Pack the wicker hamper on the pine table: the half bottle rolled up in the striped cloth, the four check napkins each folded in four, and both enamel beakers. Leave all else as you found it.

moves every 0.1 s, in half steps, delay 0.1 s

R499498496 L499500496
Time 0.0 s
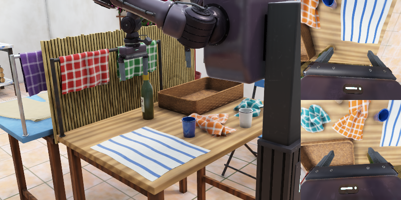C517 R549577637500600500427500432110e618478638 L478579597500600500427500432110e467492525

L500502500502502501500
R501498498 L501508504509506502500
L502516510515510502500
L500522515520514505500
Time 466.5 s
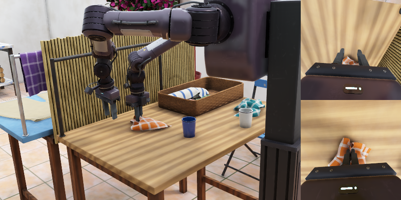C517 R478639628500600500573500568003e544531619 L452617586504599516432491573042e462514508

hold
hold
hold
R506502500500500500511
hold
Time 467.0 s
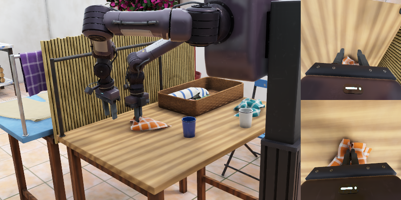C517 R478640628500600500573500568004e543534618 L452617586504599516432491573042e462514508

R506500500
hold
hold
hold
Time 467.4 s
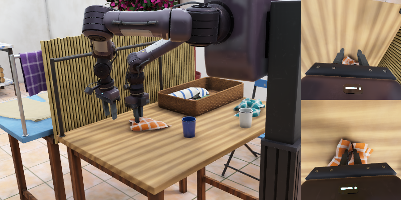C517 R478640628500600500573500568015e543534617 L452617586504599516432491573042e462514508

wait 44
R506498499500500500514
hold
hold
hold
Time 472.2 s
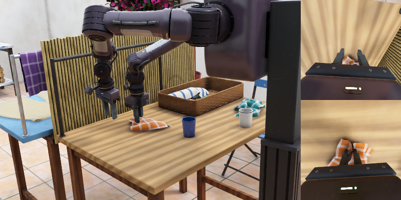C517 R478640628501600500573499568020e543534617 L452617586504599516432491573042e462514508

R506498499500500500514
R504500499
R504502499
R506502499
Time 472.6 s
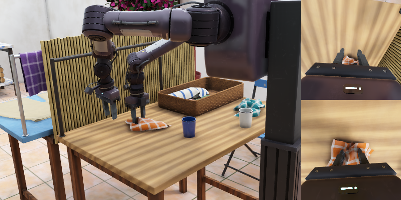C517 R478640628501600500573499568043e543534617 L452617586504599516432491573042e462514508

hold
R506502499
R506502499
R506502499
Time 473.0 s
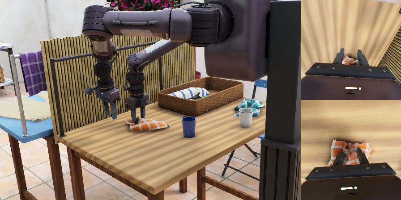C517 R478641628501600500573499568043e543535617 L452617586504599516432491573042e462514508

R506502500
hold
hold
hold
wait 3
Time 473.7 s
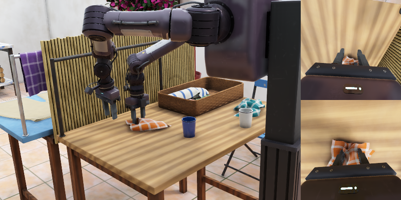C517 R478641628500600500573500568042e543535616 L452617586504599516432491573042e462514508

hold
R506500499
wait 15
R506502499
hold
hold
R508500500
hold
R506502499
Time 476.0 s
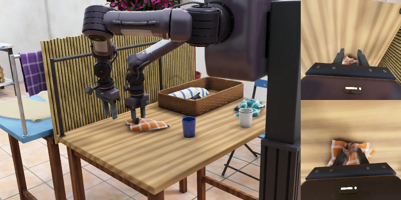C517 R478641628500600500573500568043e543535616 L452617586504599516432491573042e462514508

hold
hold
R506500500
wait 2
R508502498
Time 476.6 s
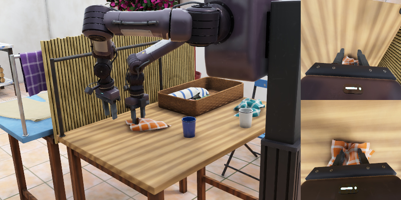C517 R477641628500600500573500568043e543535616 L452617586504599516432491573042e462514508

hold
hold
R506500499
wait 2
R508502498
R508502500500502500514
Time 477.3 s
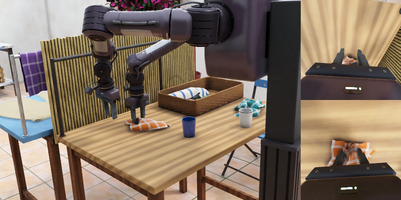C517 R478641628500600500573500568042e543535616 L452617586504599516432491573042e462514508

hold
R506500499500500500500
R506500499
hold
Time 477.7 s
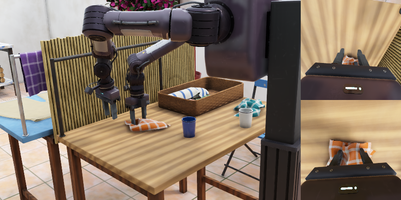C517 R478641628500600500573500568056e543535617 L452617586504599516432491573042e462514508

R506494499
R506492499500500500514
R506498499
R506502499
R506502499
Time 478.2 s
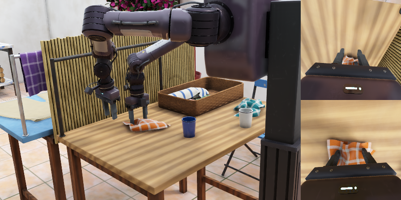C517 R478641628500600500573500568070e543535617 L452617586504599516432491573042e462514508

R506502500500500500510
hold
R506502499
hold
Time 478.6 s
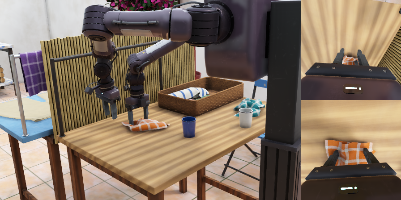C517 R478641628500600500573500568080e543535617 L452617586504599516432491573042e462514508

hold
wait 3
R506492499
R506480499
R509464502
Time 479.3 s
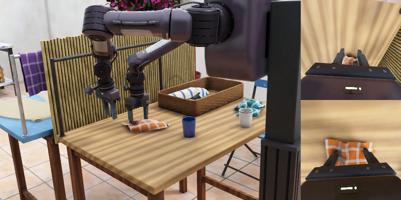C517 R478640628500600500573500568080e543535617 L452617586504599516432491573042e462514508

R513452503500504500491
R525454508500512500495
R534460512500518500489
R541464516500522500500
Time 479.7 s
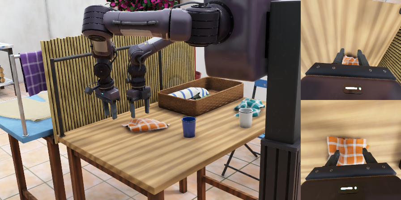C517 R481631630500600500577500563071e547528624 L452617586504599516432491573042e462514508

R542466518500524500492
R544466518500524500500
R544466518500524500494
R544468518500526498500
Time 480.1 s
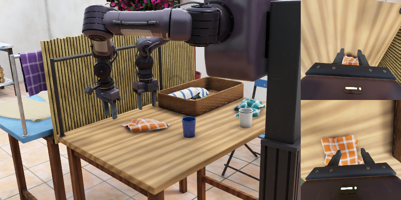C517 R490624633500600500588500548058e556522635 L452617586504599516432491573042e462514508

R542466518500526498495
R541468516500524500500
R539470515500522500497
R532474512500518500500
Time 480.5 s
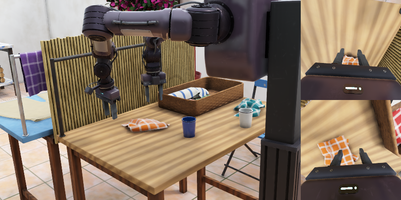C517 R498617637500600500595500530050e566519642 L452617586504599516432491573042e462514508

R523482509500512500500
R513492503500506498500
hold
hold
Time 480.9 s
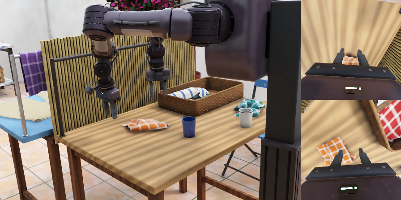C517 R502614639501600500597499522050e571517645 L452617586504599516432491573042e462514508

hold
R506504492500504500500
R512510484500510502497
R518518475500516502500
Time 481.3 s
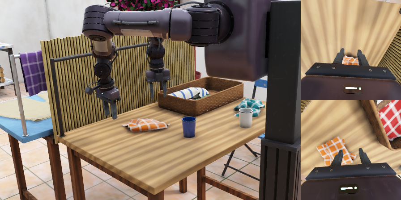C517 R503615638501600500598499520050e571518645 L452617586504599516432491573042e462514508

R524526467500520500500
R525528462500520500500
R525528462500522500500e504518501
R525528462500522500497e502514500
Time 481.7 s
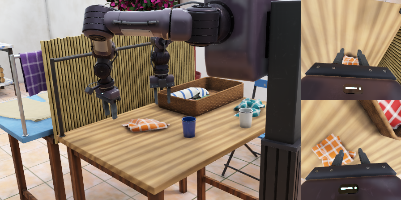C517 R508620631500600500600500505047e573521647 L452617586504599516432491573042e462514508

R525528462498522500495
R525530462498522500500
R523530463500522502500
R521532468500518502500
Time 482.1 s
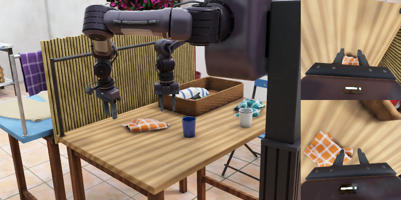C517 R513627623500600500599500488042e575526647 L452617586504599516432491573042e462514508

R518536473500514500500
R510542481
R501544487500502500500
R502536491
